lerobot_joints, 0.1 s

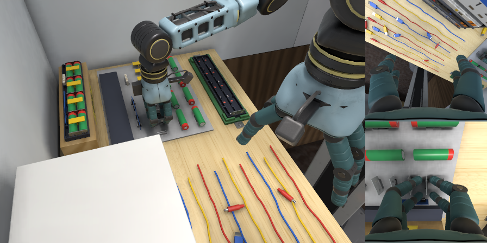R joints -2 24 12 83 24 -86 -74, 379 -439 32, 0 0 -100, 50 87 0, 13, tips 19 -15 131, 19 15 131, -19 15 131, -19 -15 131. L joints 79 -2 -87 71 -101 89 -17, 457 -84 268, 0 0 -100, 0 -100 0, 112, tips 19 66 131, 19 -66 131, -19 -66 131, -19 66 131. Torso joints 862. Base. Camera 716 -43 561, -51 -46 -73, -68 73 0
{"right_j1.pos": -2.4, "right_j2.pos": 23.8, "right_j3.pos": 12.4, "right_j4.pos": 82.7, "right_j5.pos": 23.7, "right_j6.pos": -85.7, "right_j7.pos": -74.3, "right_grip.pos": 12, "right_thumb_x.pos": 18.6, "right_thumb_y.pos": -14.8, "right_thumb_z.pos": 130.9, "right_index_x.pos": 18.6, "right_index_y.pos": 14.6, "right_index_z.pos": 130.8, "right_middle_x.pos": -18.6, "right_middle_y.pos": 15.0, "right_middle_z.pos": 130.7, "right_ring_x.pos": -18.6, "right_ring_y.pos": -14.6, "right_ring_z.pos": 130.7, "left_j1.pos": 79.0, "left_j2.pos": -1.8, "left_j3.pos": -87.5, "left_j4.pos": 71.2, "left_j5.pos": -101.3, "left_j6.pos": 89.1, "left_j7.pos": -17.2, "left_grip.pos": 100, "left_thumb_x.pos": 18.6, "left_thumb_y.pos": 66.1, "left_thumb_z.pos": 131.0, "left_index_x.pos": 18.6, "left_index_y.pos": -66.1, "left_index_z.pos": 131.0, "left_middle_x.pos": -18.6, "left_middle_y.pos": -66.1, "left_middle_z.pos": 131.0, "left_ring_x.pos": -18.6, "left_ring_y.pos": 66.2, "left_ring_z.pos": 131.0, "t1.pos": 862.1, "forward.pos": 0.0, "left.pos": 0.0, "turn_left.pos": 0.0}

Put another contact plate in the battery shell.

{"right_j1.pos": -2.2, "right_j2.pos": 23.6, "right_j3.pos": 12.1, "right_j4.pos": 81.7, "right_j5.pos": 23.5, "right_j6.pos": -84.8, "right_j7.pos": -74.4, "right_grip.pos": 7, "right_thumb_x.pos": 18.6, "right_thumb_y.pos": -9.8, "right_thumb_z.pos": 130.9, "right_index_x.pos": 18.6, "right_index_y.pos": 10.6, "right_index_z.pos": 130.8, "right_middle_x.pos": -18.6, "right_middle_y.pos": 11.0, "right_middle_z.pos": 130.7, "right_ring_x.pos": -18.6, "right_ring_y.pos": -10.6, "right_ring_z.pos": 130.7, "left_j1.pos": 79.0, "left_j2.pos": -1.8, "left_j3.pos": -87.5, "left_j4.pos": 71.2, "left_j5.pos": -101.3, "left_j6.pos": 89.1, "left_j7.pos": -17.2, "left_grip.pos": 100, "left_thumb_x.pos": 18.6, "left_thumb_y.pos": 66.1, "left_thumb_z.pos": 131.0, "left_index_x.pos": 18.6, "left_index_y.pos": -66.1, "left_index_z.pos": 131.0, "left_middle_x.pos": -18.6, "left_middle_y.pos": -66.1, "left_middle_z.pos": 131.0, "left_ring_x.pos": -18.6, "left_ring_y.pos": 66.2, "left_ring_z.pos": 131.0, "t1.pos": 862.1, "forward.pos": 0.0, "left.pos": 0.0, "turn_left.pos": 0.0}
